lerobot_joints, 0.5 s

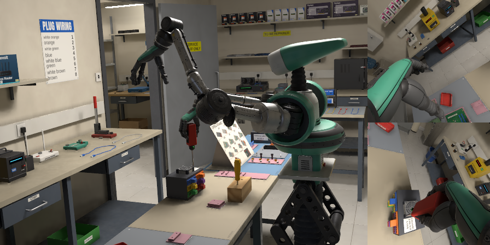R joints 75 51 -63 83 90 -70 -20, 565 -216 301, -2 -2 -100, 67 75 -3, 35, tips 16 21 124, 22 71 125, 5 72 125, -12 64 121, -28 67 109. L joints 105 48 -45 78 68 -113 19, 483 330 624, 0 0 -100, -100 1 0, 96, tips 15 12 123, 21 -106 124, 4 -106 125, -13 -107 122, -28 -104 102. Torso joints 405. Base. Camera -283 1816 763, 39 -90 -18, -92 -39 -6
{"right_j1.pos": 75.3, "right_j2.pos": 50.6, "right_j3.pos": -63.3, "right_j4.pos": 83.5, "right_j5.pos": 89.8, "right_j6.pos": -69.9, "right_j7.pos": -19.8, "right_grip.pos": 37, "right_thumb_x.pos": 15.9, "right_thumb_y.pos": 21.4, "right_thumb_z.pos": 124.4, "right_index_x.pos": 21.7, "right_index_y.pos": 71.1, "right_index_z.pos": 125.2, "right_middle_x.pos": 4.8, "right_middle_y.pos": 71.9, "right_middle_z.pos": 125.2, "right_ring_x.pos": -11.9, "right_ring_y.pos": 63.5, "right_ring_z.pos": 121.4, "right_little_x.pos": -28.0, "right_little_y.pos": 67.0, "right_little_z.pos": 109.1, "left_j1.pos": 105.4, "left_j2.pos": 47.7, "left_j3.pos": -44.8, "left_j4.pos": 77.6, "left_j5.pos": 68.4, "left_j6.pos": -113.2, "left_j7.pos": 19.3, "left_grip.pos": 100, "left_thumb_x.pos": 15.1, "left_thumb_y.pos": 12.0, "left_thumb_z.pos": 123.1, "left_index_x.pos": 21.1, "left_index_y.pos": -105.7, "left_index_z.pos": 124.2, "left_middle_x.pos": 4.0, "left_middle_y.pos": -106.2, "left_middle_z.pos": 125.3, "left_ring_x.pos": -12.5, "left_ring_y.pos": -106.9, "left_ring_z.pos": 121.6, "left_little_x.pos": -28.1, "left_little_y.pos": -104.4, "left_little_z.pos": 102.2, "t1.pos": 405.2, "forward.pos": 0.0, "left.pos": 0.0, "turn_left.pos": 0.0}

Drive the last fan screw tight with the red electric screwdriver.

{"right_j1.pos": 75.9, "right_j2.pos": 50.5, "right_j3.pos": -62.7, "right_j4.pos": 83.3, "right_j5.pos": 90.4, "right_j6.pos": -70.6, "right_j7.pos": -20.7, "right_grip.pos": 21, "right_thumb_x.pos": 23.0, "right_thumb_y.pos": 76.4, "right_thumb_z.pos": 94.4, "right_index_x.pos": 19.9, "right_index_y.pos": 36.0, "right_index_z.pos": 110.0, "right_middle_x.pos": 4.8, "right_middle_y.pos": 51.7, "right_middle_z.pos": 117.8, "right_ring_x.pos": -10.9, "right_ring_y.pos": 62.0, "right_ring_z.pos": 120.8, "right_little_x.pos": -27.9, "right_little_y.pos": 66.8, "right_little_z.pos": 109.1, "left_j1.pos": 105.4, "left_j2.pos": 47.8, "left_j3.pos": -44.8, "left_j4.pos": 77.8, "left_j5.pos": 68.5, "left_j6.pos": -113.2, "left_j7.pos": 19.4, "left_grip.pos": 100, "left_thumb_x.pos": 15.1, "left_thumb_y.pos": 12.0, "left_thumb_z.pos": 123.1, "left_index_x.pos": 21.1, "left_index_y.pos": -105.7, "left_index_z.pos": 124.2, "left_middle_x.pos": 4.0, "left_middle_y.pos": -106.2, "left_middle_z.pos": 125.3, "left_ring_x.pos": -12.5, "left_ring_y.pos": -106.9, "left_ring_z.pos": 121.6, "left_little_x.pos": -28.1, "left_little_y.pos": -104.4, "left_little_z.pos": 102.2, "t1.pos": 405.3, "forward.pos": 0.0, "left.pos": -0.2, "turn_left.pos": 0.0}
